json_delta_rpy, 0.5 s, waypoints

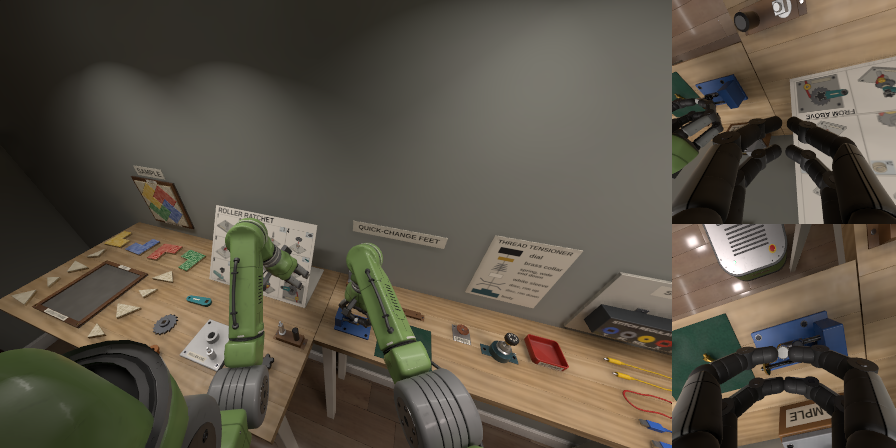R 522 92 58, -1 0 -100, 26 96 0, 9, tips 18 -13 130, 18 12 130, -18 6 130, -18 -7 130. L 521 294 163, 38 -22 -90, 29 95 -11, 4, tips 18 10 147, 18 -10 146, -18 -10 146, -18 10 146. Base. Camera 117 30 713, 77 26 -59, 32 -95 0

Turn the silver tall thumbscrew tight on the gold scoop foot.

{"right": {"position": {"x": 0.0, "y": -5.4, "z": 0.2}, "rotation": {"roll": 0.1, "pitch": -0.3, "yaw": -20.1}, "grip": 0.00, "thumb": {"thumb_x": 0.0, "thumb_y": 11.1, "thumb_z": -6.8}, "index": {"index_x": 0.0, "index_y": -17.1, "index_z": -9.8}, "middle": {"middle_x": 0.0, "middle_y": -14.8, "middle_z": -10.6}, "ring": {"ring_x": 0.0, "ring_y": 14.8, "ring_z": -10.6}}, "left": {"position": {"x": 0.1, "y": -0.1, "z": -0.1}, "grip": 0.03, "thumb": {"thumb_x": 0.0, "thumb_y": -0.6, "thumb_z": 0.2}, "index": {"index_x": 0.0, "index_y": 0.2, "index_z": 0.3}, "middle": {"middle_x": 0.0, "middle_y": 0.6, "middle_z": -0.2}, "ring": {"ring_x": 0.0, "ring_y": 0.1, "ring_z": 0.0}}}
